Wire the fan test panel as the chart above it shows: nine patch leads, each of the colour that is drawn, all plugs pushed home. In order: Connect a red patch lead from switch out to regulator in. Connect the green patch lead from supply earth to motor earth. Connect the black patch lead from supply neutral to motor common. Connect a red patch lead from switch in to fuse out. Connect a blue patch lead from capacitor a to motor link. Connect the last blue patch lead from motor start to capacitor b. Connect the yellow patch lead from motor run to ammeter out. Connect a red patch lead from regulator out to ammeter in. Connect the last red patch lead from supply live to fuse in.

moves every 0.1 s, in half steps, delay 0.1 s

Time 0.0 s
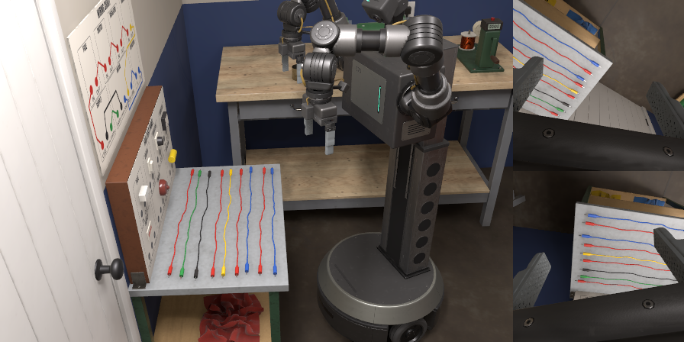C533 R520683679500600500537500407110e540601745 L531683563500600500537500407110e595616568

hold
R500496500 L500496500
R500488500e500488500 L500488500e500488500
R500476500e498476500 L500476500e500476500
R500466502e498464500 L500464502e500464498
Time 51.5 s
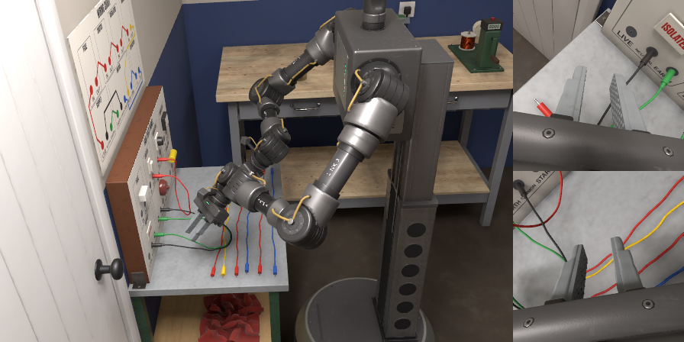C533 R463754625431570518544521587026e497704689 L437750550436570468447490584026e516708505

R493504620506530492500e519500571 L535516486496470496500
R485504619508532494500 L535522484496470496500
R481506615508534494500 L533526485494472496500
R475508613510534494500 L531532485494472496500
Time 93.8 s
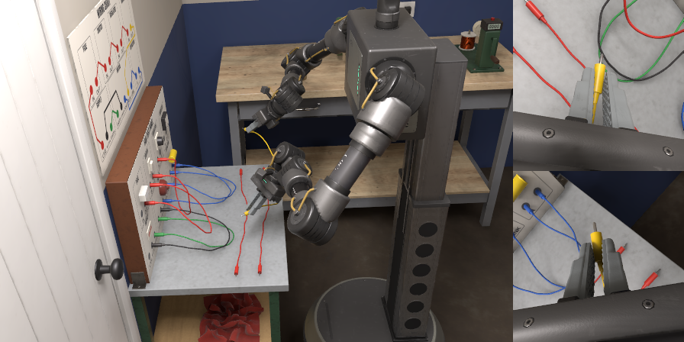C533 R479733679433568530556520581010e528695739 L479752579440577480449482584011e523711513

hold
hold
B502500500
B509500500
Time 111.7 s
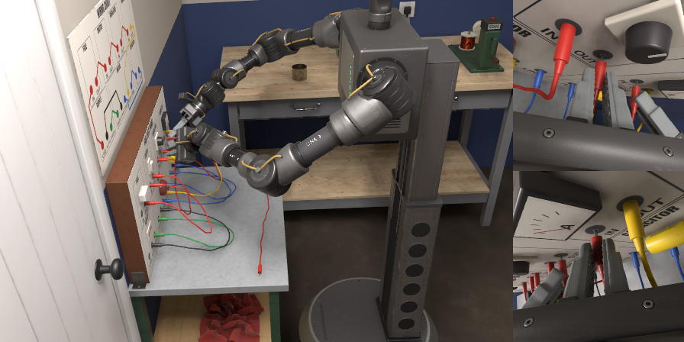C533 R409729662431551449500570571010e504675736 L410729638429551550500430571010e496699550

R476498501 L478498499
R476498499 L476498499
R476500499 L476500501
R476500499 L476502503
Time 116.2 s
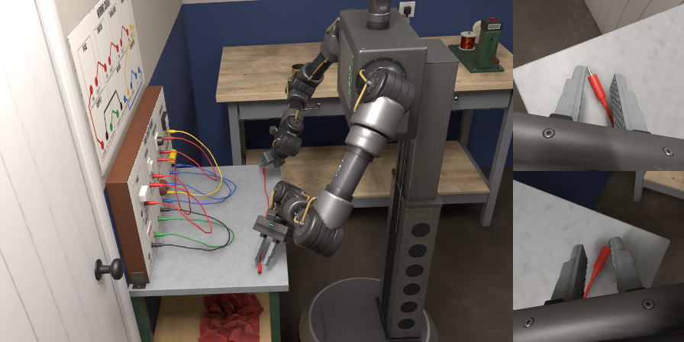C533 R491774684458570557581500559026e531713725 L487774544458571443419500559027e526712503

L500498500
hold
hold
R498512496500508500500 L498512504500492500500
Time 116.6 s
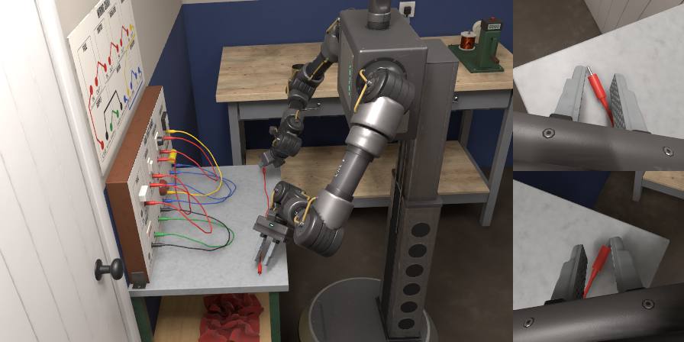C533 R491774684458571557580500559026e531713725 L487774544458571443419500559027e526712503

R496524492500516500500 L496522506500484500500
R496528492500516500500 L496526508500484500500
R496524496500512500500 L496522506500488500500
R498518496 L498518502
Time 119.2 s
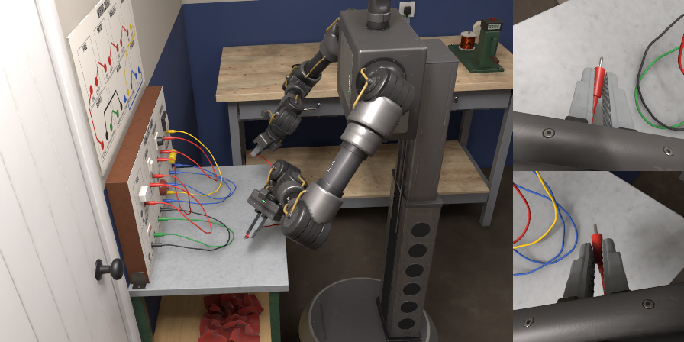C533 R483750665444578529561515578011e528711726 L478760564444574463433485573011e519710508

R474422447486470505500 L475460559510526504500
R478436457488474505500 L480470547510520504500
R483454469490482504500 L484478533508514502500
R491476484 L491488518
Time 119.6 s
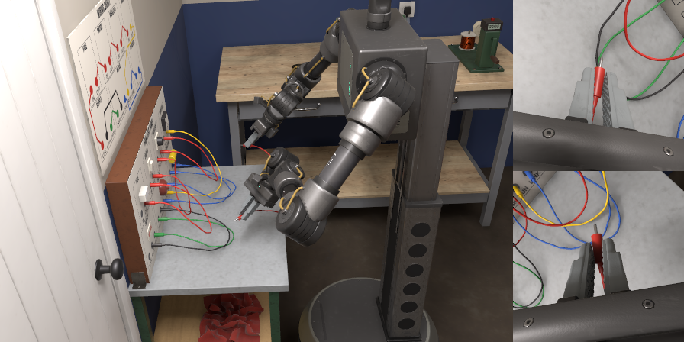C533 R478735655438578510544524587010e527712724 L473753575437575478446478581011e515708510

R496492496498498500500
hold
hold
hold
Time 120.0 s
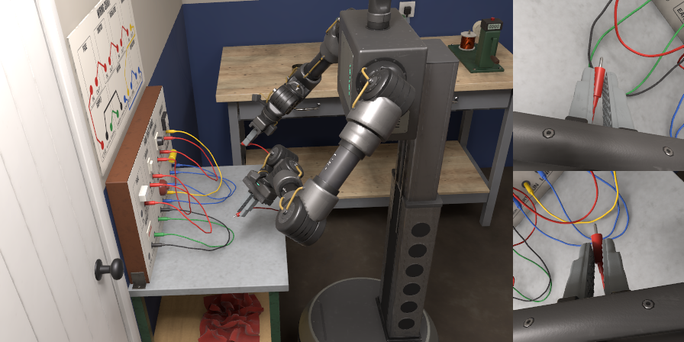C533 R477733654438578507542526587010e527713723 L472752577437575480448477582011e515708511

B500500502
B502500514
B505500532
R498500496 B507500549
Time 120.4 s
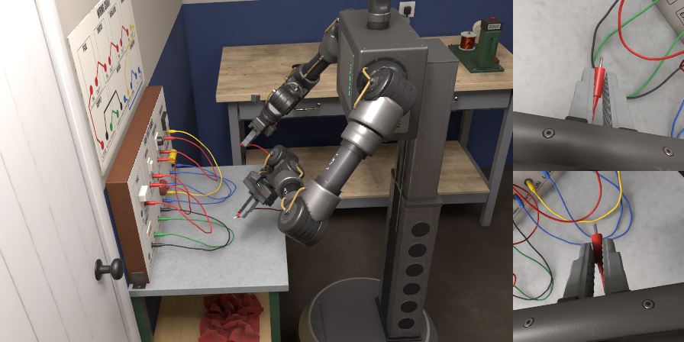C533 R476733652437578505539526588010e525713722 L473752574437575478445477581011e516709510

L498502494 B509500557
R498500494 B509500559
R502500498500498500500 B508500553
B506500540
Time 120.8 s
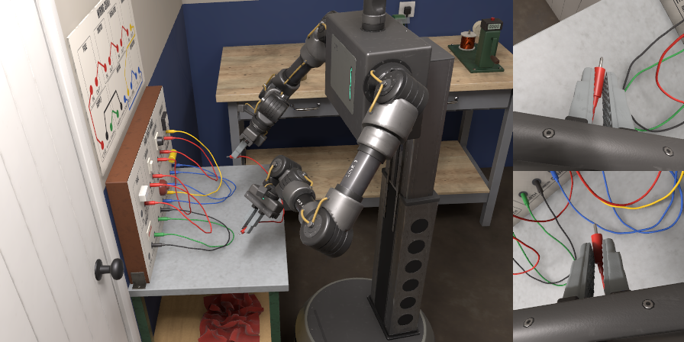C533 R467733631437578495524525594010e505713710 L477752554442575469433477570011e530708499

B503500521
L500498504
R500500504
R500500504
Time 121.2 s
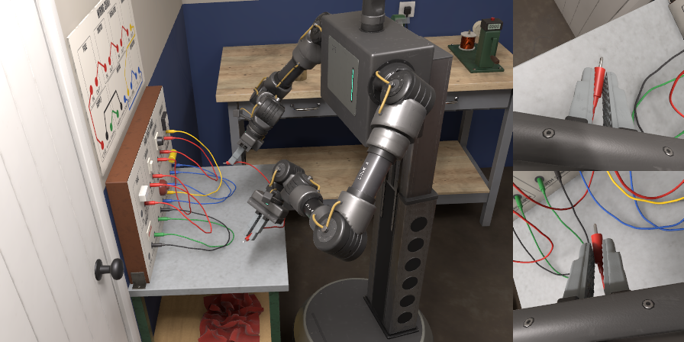C533 R465733624438578491518526595010e497713703 L479752548444575465429477566011e538708495

hold
hold
hold
hold
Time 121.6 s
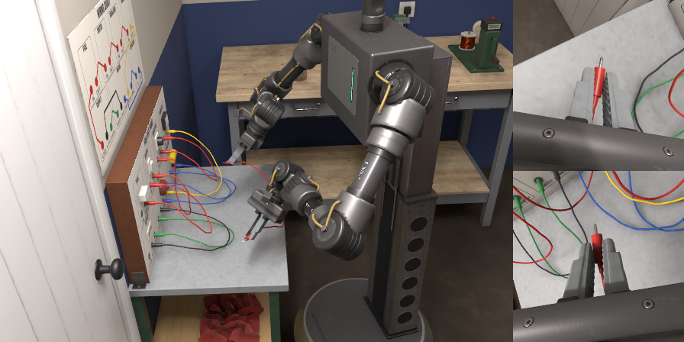C533 R465733625438578491518526595010e497713704 L479752548444575465429477567011e538708495

R493496484 L486508499500508502500
R484494463500498502500 L470516495502516504500
R475490437498496504500 L456520492504524504500
R468486418498496506500 L450522492506530504500
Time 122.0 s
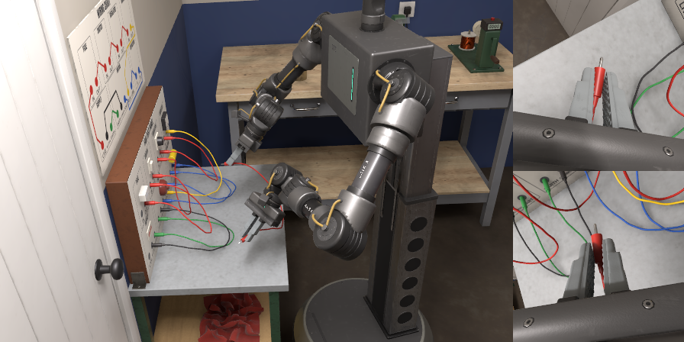C533 R463733620437577490517526595010e496714700 L475754548440574470434476572011e538707493

R464484408498494506500 L450520496506534506500
R462482406498494506500 L452514498506536506500
R460482404496494506500 L454508500506538506500
R460482406496494506500 L460508502506538506500
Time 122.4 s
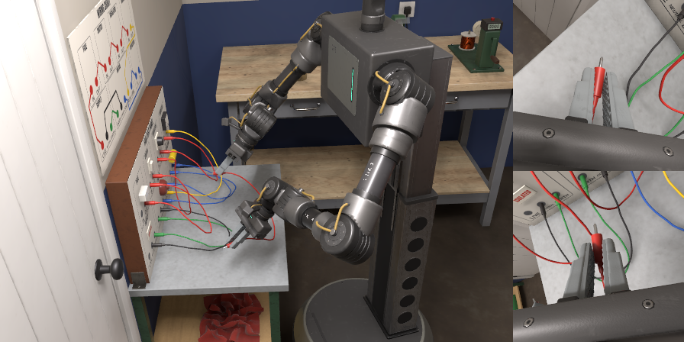C533 R455729600435574487513528595010e491714683 L465758547432573488454471584011e541706489

R460482404496494506500 L458504502508536506500
R460482404498494506500 L458506502508536504500
R460484404498494506500 L454506502508536504500
R460484404496494506500 L448506502510534504500
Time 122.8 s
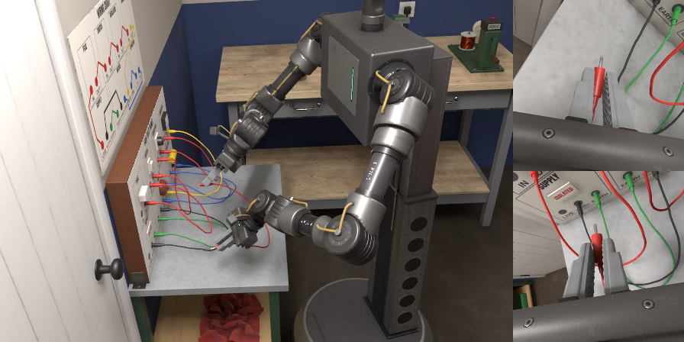C533 R446726580432572483508530595010e487712665 L456759548429570510479466592011e543703485

R456484406494494506500 L436508501514530505500
R452488410496492506500 L424510503516526505500
R444498419496494506500 L410514502516514507500
R437508435496496506500 L400516501516504505500
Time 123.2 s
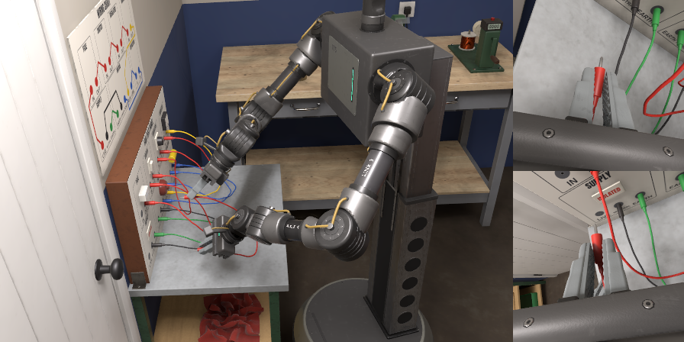C533 R437723560430568478502533595010e485706649 L441762548431565531499456590011e537699485

R430518459e500482462 L398518501510500502500
R427524481498496502500 L402516502506500502500
R432522493 L422512502
R442512499 L440506501
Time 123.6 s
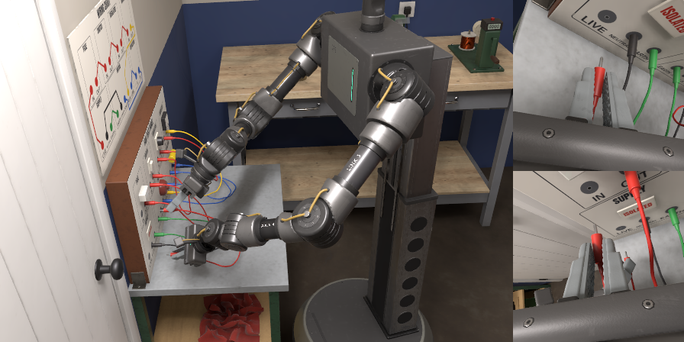C533 R422727552430567476500534594010e484702639 L421766548430561536500450587011e525699497

R460506500 L460502500
R476502501 L474500499
R486498501 L486500499
R490498502 L490498502
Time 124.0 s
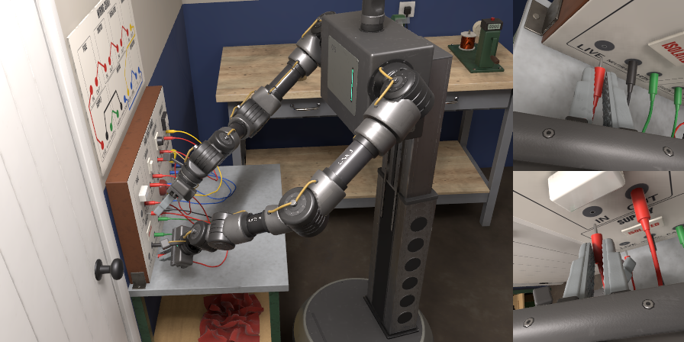C533 R414729552429566475500534594010e483699637 L413766548430561536500450587011e517698506

hold
hold
hold
hold
R494500500 L496500500
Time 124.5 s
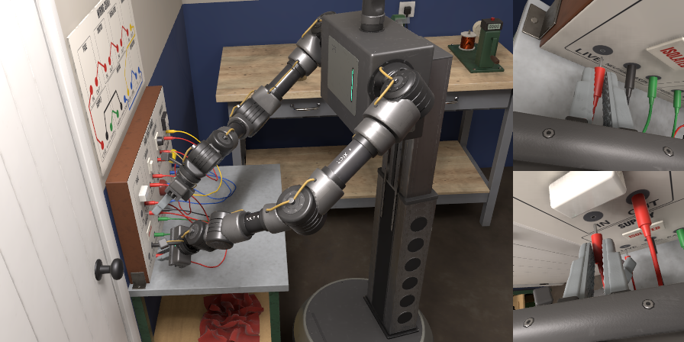C533 R413728552429566475500534594010e483699637 L412766548429561535500450587011e516697507

R488502499 L490500500
R486500499 L486500499
R486500501 L486500499
R486498501 L486498499
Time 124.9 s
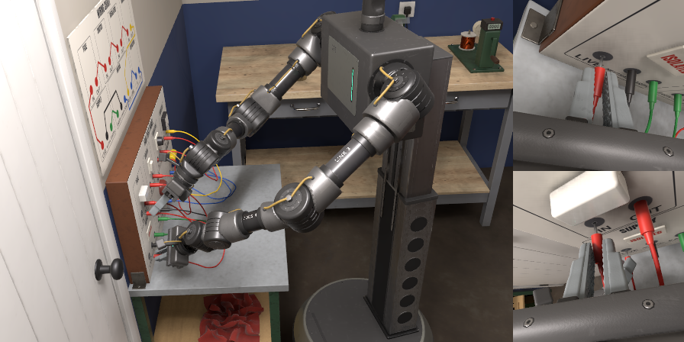C533 R411729552429566475500534594010e483698636 L410766548430561536500450587011e514697509

R484498501500500498500 L482496499
R480498501 L478498499
R476498501 L474496497
R478498501 L478498497
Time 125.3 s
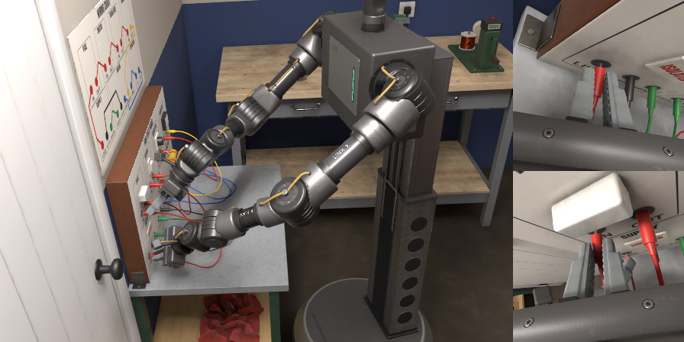C533 R409728552431568475500534594010e482697635 L408766548430562536500450587011e512695513

R476500501 L476498499
R476502499 L476500499500496504500
R478502499 L478502499
hold
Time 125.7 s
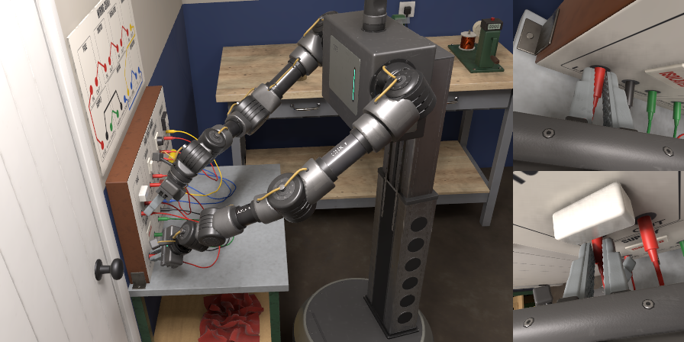C533 R408728552431568476500534594011e482696634 L406766548430562536500450587011e510694516

hold
R492502500 L492502500
R500502500498500502516 L500502500500498502516
hold
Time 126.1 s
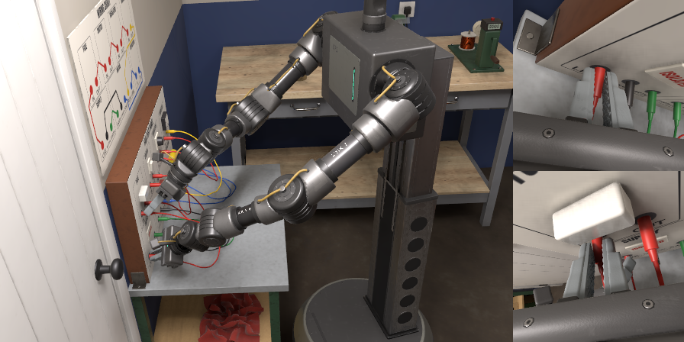C533 R408728552430567475500534594010e482696634 L406766548430562535500450587011e510695515

R500502500 L500500500
R500502500
hold
hold
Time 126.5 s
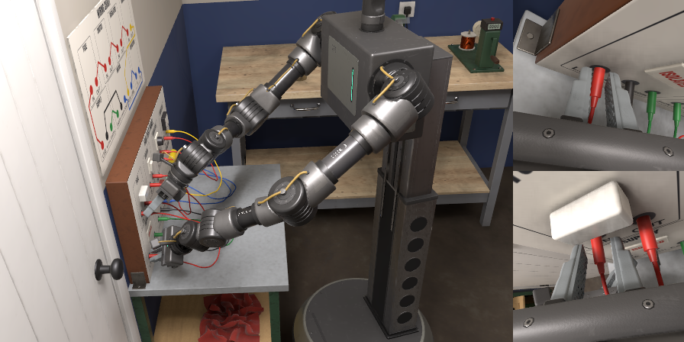C533 R408729552430567475500534594026e482696635 L406766548429562535500450587023e511695513

R502498500 L504498500
R512488505502502500500 L518488495
R526476509 L539476488498500500500
R539464514504500500500 L565466487496500500500
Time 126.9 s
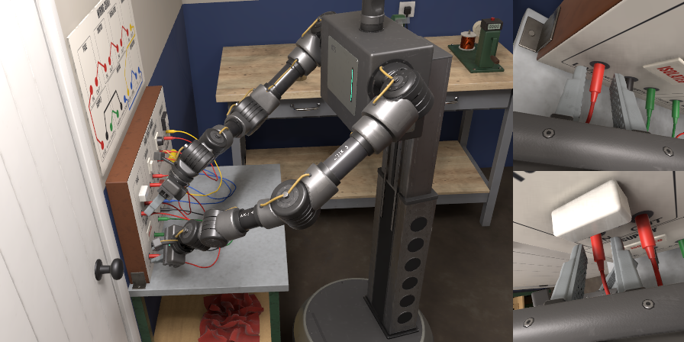C533 R409727553430567476500534594026e482697635 L409765547429562535499450587027e513696511

R551458518506500500500 L586462492494502500500
R559454523508500500500 L598470502492502498500
R565454527508498500500 L602476511490502498500
R567460529508498498500 L602480513488502497500
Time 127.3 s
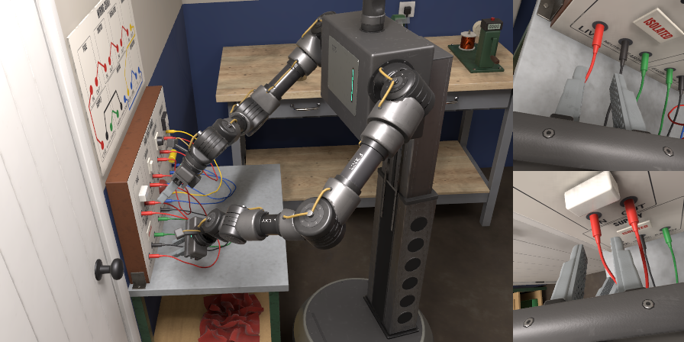C533 R420718556430568478500530595026e482699640 L427758546430564532499455589027e525696493

R569468529510498496500 L602478511486502497500
R565474523508498494500 L602476509486502497500
R559478519506498494500 L600474503486502497500
R553474522502496496500 L598470496486502497500
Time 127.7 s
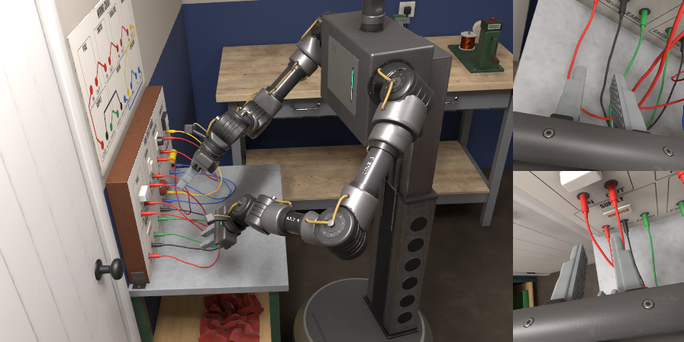C533 R434712562432571481498525597026e485704642 L448753548431568526499464593027e537695482

R551468530500494500500e511518519 L595466488486502497500
R546466538498494502500e507518528 L587460478488502497500
R542468538496492504500 L573456469492500498500
R533474532496492506500 L552462468496500498500
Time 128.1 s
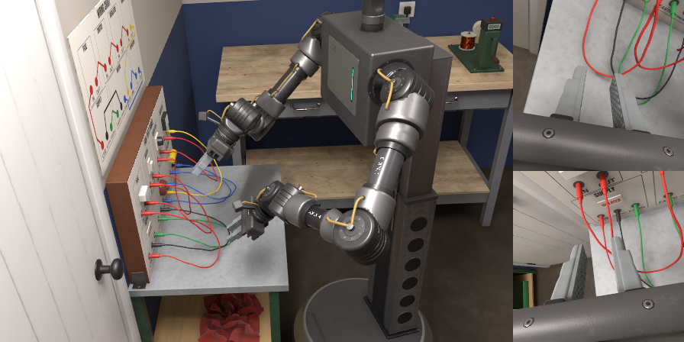C533 R445705568433570477494526596026e487708645 L468745544432571520500473596027e546691473

R521482523498494506500 L529472471
R510492510 L513486483498500498500
hold
hold
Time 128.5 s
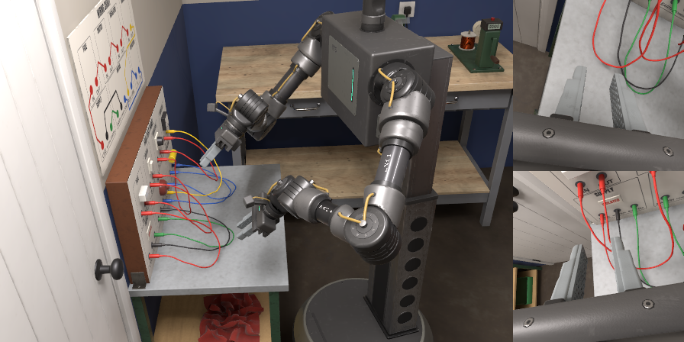C533 R449702572431568473490527596026e488710650 L474739539433572519499474597027e551685467

hold
L500500500
hold
hold
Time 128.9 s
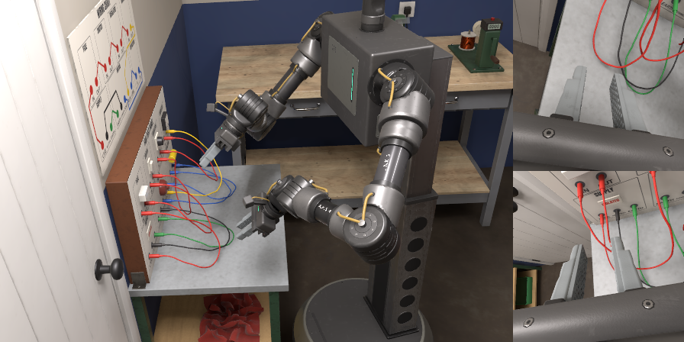C533 R448702572431568474490527596026e488710650 L473740540433572519499474597027e550685467

hold
L500500500
hold
hold
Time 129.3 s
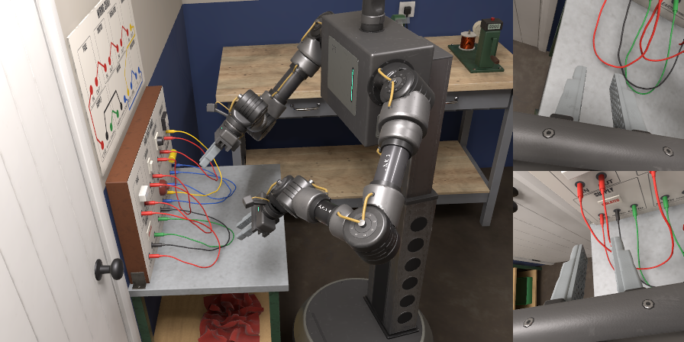C533 R448702572431568474490527596026e488710650 L473740539433572519499474597027e550685467

hold
hold
hold
hold
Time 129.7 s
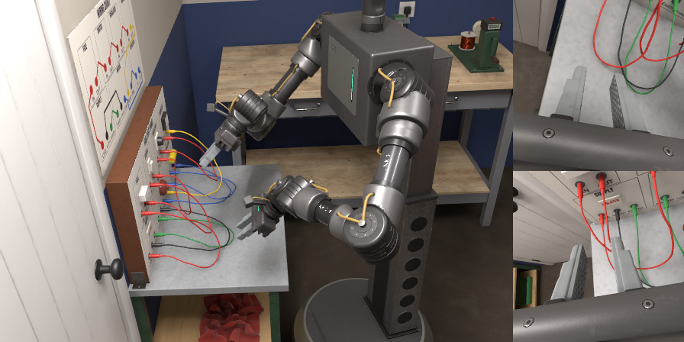C533 R448702572431568474490527596026e488710650 L473740539433572519499474597027e550685467

done
